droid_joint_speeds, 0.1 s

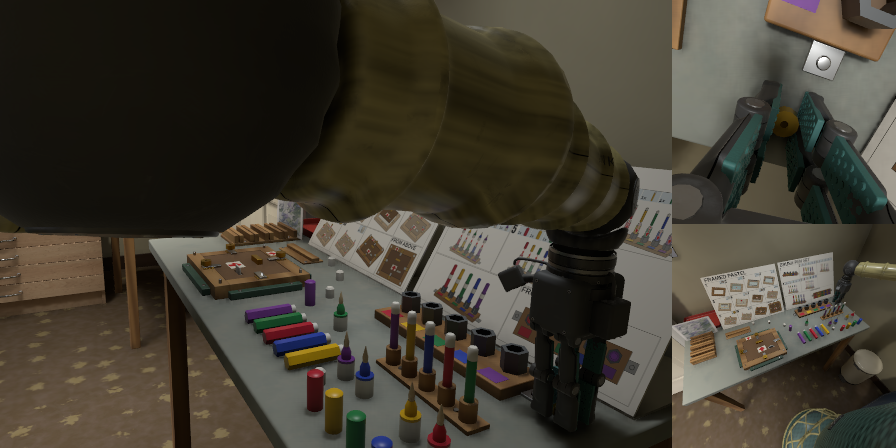R joints 129 75 42 95 -82 -79 -66, 676 -634 824, 0 0 -100, 99 -16 0, 17. Torso joints 521. Camera 161 -872 1124, 61 76 -21, 78 -62 2

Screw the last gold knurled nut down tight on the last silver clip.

[0.33, 0.01, 0.05, 0.00, 0.07, -0.36, -0.01, 1.00, 0.001]
